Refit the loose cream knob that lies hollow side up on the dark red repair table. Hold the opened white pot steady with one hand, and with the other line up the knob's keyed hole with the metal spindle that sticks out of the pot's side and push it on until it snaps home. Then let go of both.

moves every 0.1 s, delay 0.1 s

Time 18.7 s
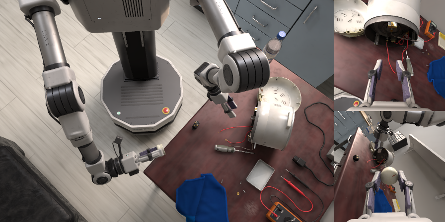C572 R491744293594496535513411456043e424684322 L567758338561569462474472408035e547649327

R491504502520498509500 L524501523508496479500
R491504502520498509500 L523501522508496479500
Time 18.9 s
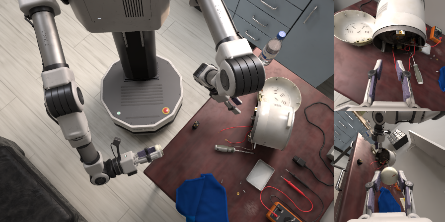C572 R489745293593497535519419444043e423685322 L572758343571563467473481406035e546654326

R491504502520498509500 L521501522508496481500
R491504501520498509500 L517501519507496484500
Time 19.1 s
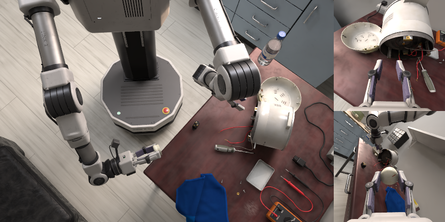C572 R488746293593498536524428434043e422685322 L577758347579555472473489404035e545659325

R491504501518499508500 L512500514505497488500
R492503501515499507500 L507499509503498492500
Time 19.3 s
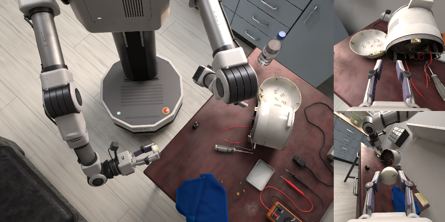C572 R486747293593499537529439426043e421686322 L580759350584548476475496403035e545664325

R494502502511499505500 L503499506
R496501502508499504500 L501499503
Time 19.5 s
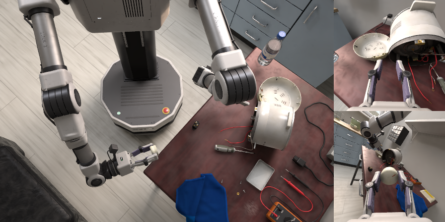C572 R485748293593500538533449420043e420687322 L582759352587545478476499403035e545667325

R497500502504500502500
hold
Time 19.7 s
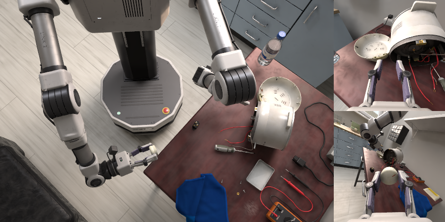C572 R485748293592500538534453419043e420687322 L582759352587544478476499403035e545667325

hold
hold
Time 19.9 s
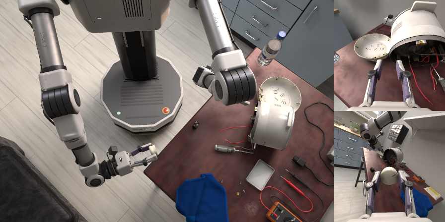C572 R484748293593500538534453418043e420687322 L582759352587544478476499403035e545667325

L503501500
L509503498
L518506496500501499500
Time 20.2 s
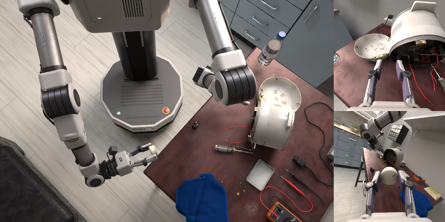C572 R484748293593500538534453418043e420687322 L583759351587544478476499403035e547668326

L524507494
L526508494
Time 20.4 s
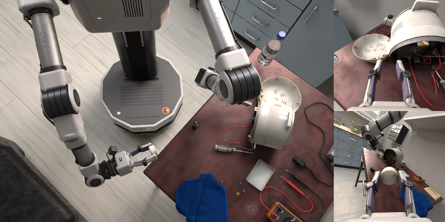C572 R484748293593500538533453418043e420687322 L585760351587544478476499403035e550668327

L525507494499500500500
L521506495
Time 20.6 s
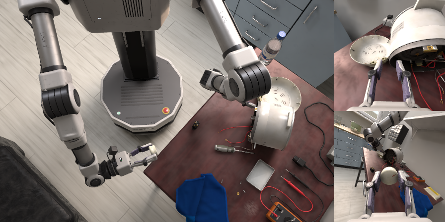C572 R484748293593500538534453418043e420687322 L590762349587544478475500403035e557668329

L518505495
L513503496
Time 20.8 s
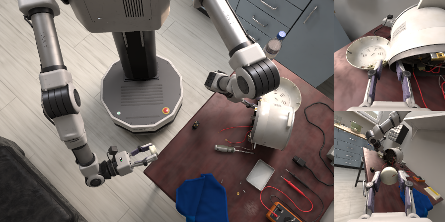C572 R484748293593500538534453418043e420687322 L595763348587544478476499403035e562668332

L509502498
hold
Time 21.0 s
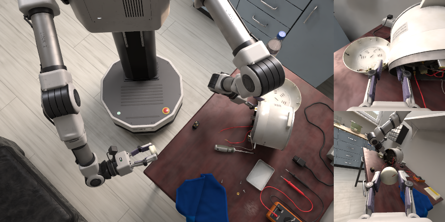C572 R484748293593500538534453418043e420687322 L598764347587544477475499403035e565668333

hold
hold
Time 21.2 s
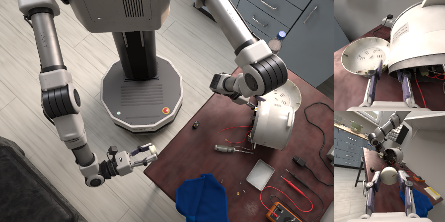C572 R484748293593500538534453418043e420687322 L599765347587544477475499403035e567668334

L499499500500500500465
hold
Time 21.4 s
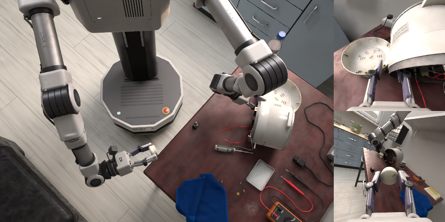C572 R484748293593500538534453418043e420687322 L599765347587544477475499403035e567668334

hold
hold
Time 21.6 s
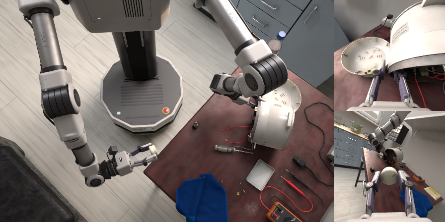C572 R484748293593500538534453418043e420687322 L599765347587544477475499403008e567668334

hold
hold
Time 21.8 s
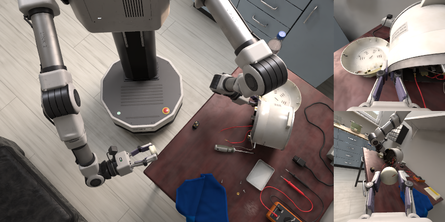C572 R484748293593500538534453418043e420687322 L599765346587544477475499403004e567668334

hold
hold
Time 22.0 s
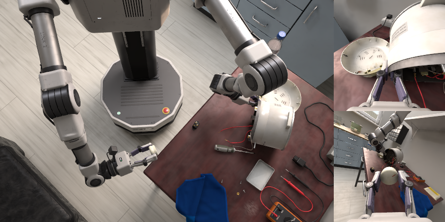C572 R484748293593500538534453418043e420687322 L599765346587544477475499403004e567668334

hold
hold
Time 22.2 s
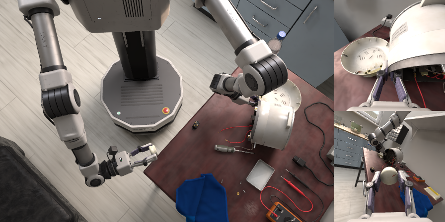C572 R484748293593500538534453418043e420687322 L599765346587544477475499403004e567668334

hold
hold
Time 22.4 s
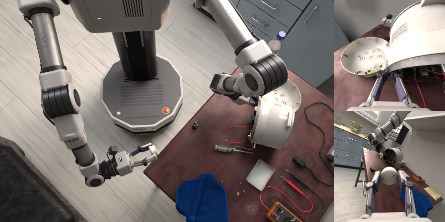C572 R484748293593500538534453418043e420687322 L599765346587544477475499403004e567668334

L499498502
L499496502
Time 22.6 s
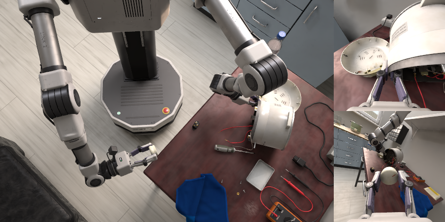C572 R484748293593500538534453418043e420687322 L599765346587544477475499403004e567668334

L500493501
L500488501
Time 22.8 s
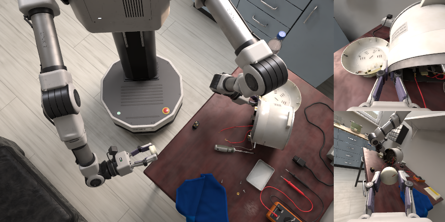C572 R484748293593500538534453418043e420687322 L599765347587544477475500403004e567668334

L499483501498500499500
L497478499497501499500
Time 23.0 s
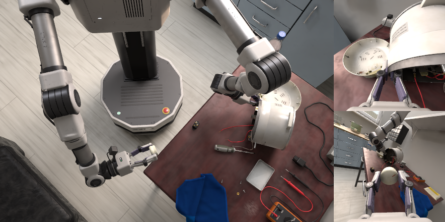C572 R485748293593500538534453418043e420687322 L599763347587545478475501403005e568666334

L493474497496503499500
L489473493496505500500
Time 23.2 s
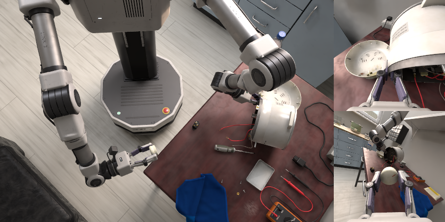C572 R485748293593500538534453418043e420687322 L599759346586545477474501403005e570663335

L484474490495507500500
L478476485494509500500
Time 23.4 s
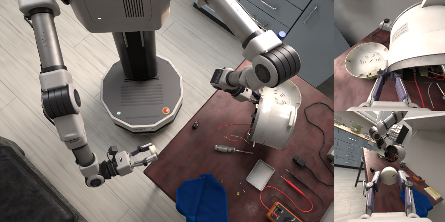C572 R484748293593500538534453418043e420687322 L597754345585545473470499405005e571659336

L471477481492512501500
L464480477492516502500
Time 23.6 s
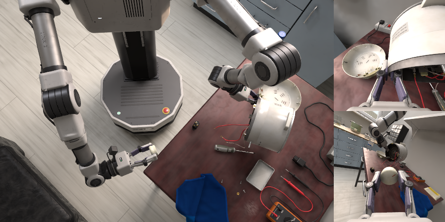C572 R485748293593500538534453418043e420687322 L593750342583545467464497407005e569656336

L459483475492518502500
L454487474492519502500
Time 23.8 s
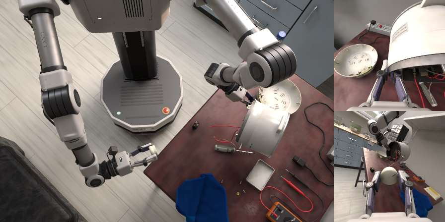C572 R484748293593500538534453418043e420687322 L586747337578545456454492411004e565653333

L451489474492519502500
L450492476494520502500
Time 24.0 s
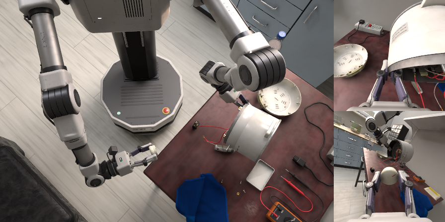C572 R484748293593500538534453418043e420687322 L577745332571544445444488418004e558653330

L449494478496520501500
R499498502 L451497482498520500500
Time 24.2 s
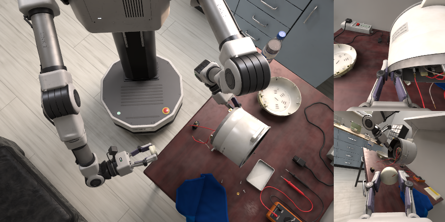C572 R484748293593500538534453418043e420687322 L568744327563543435434486426004e549653327

L453499486499520498500
L458501490500519497500
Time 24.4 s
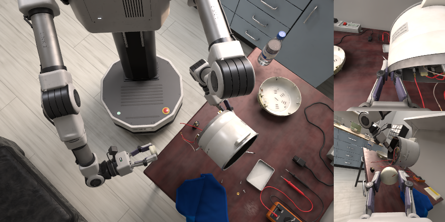C572 R484748293593500538534453418043e420687322 L559744324555543428425487435005e539653324

L463503493501516496500
L470503495501513497500
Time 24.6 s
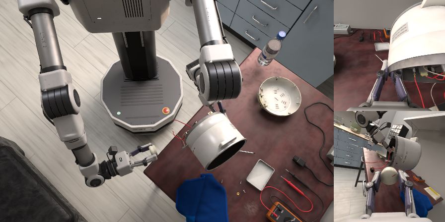C572 R484748293593500538534453418043e420687322 L552744322547542422417490445005e532655323

L477502498501511497500
L484501500500508498500
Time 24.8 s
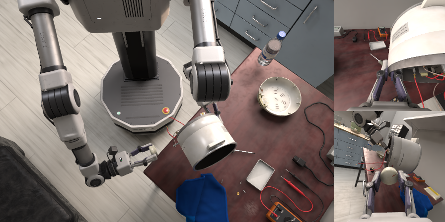C572 R484748293593500538534453418043e420687322 L546745321542543420413494452005e526656323

L489500501500505499500
hold
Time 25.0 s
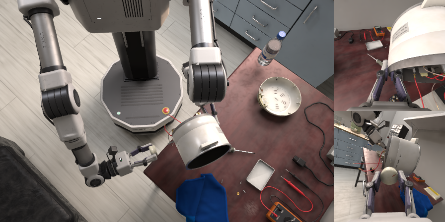C572 R484748293593500538534453418043e420687322 L544746321538543418410497456005e524657322

L497498501498501502500
hold
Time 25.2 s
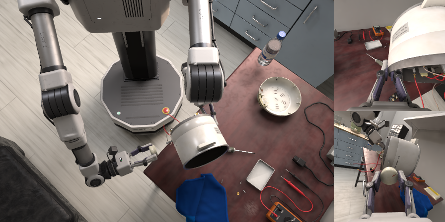C572 R484748293593500538534453418043e420687322 L543746321538544418410498457005e522657322

L499498501497500502500
hold
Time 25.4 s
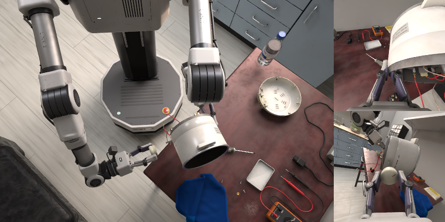C572 R484748293593500538534453418043e420687322 L543746321537543418410497457005e523657322

L499497501497500502500
hold
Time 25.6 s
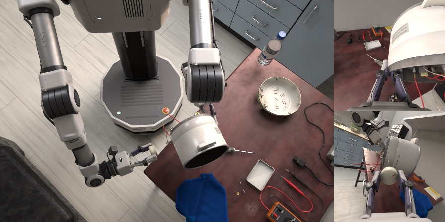C572 R484748293593500538534453418043e420687322 L543746321537543418410497457005e522658322

hold
hold
